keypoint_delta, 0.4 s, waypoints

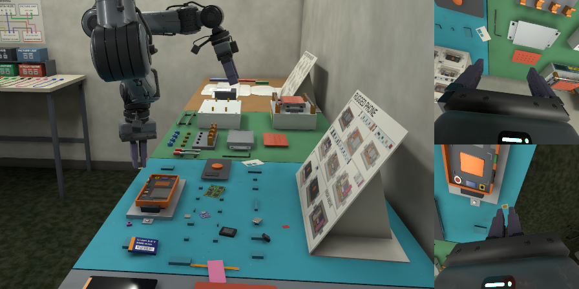R -217 400 1053, -1 100 0, -93 -1 -37, 12. L 56 202 1326, 34 94 -3, 7 0 100, 94. Base. Camera 458, 0 31 95, 100 -1 0

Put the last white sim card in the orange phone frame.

R518501465499499481506499520 L500500500 B500500500
